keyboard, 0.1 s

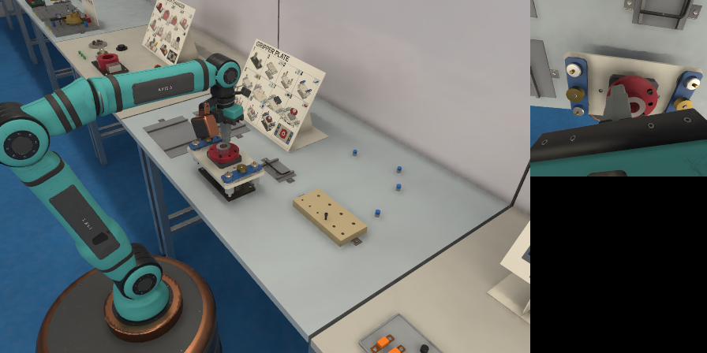R -126 713 1166, 0 100 0, 81 0 -58, 0. Base. Camera 1700, 0 59 80, 100 1 0

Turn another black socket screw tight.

> s1 q12
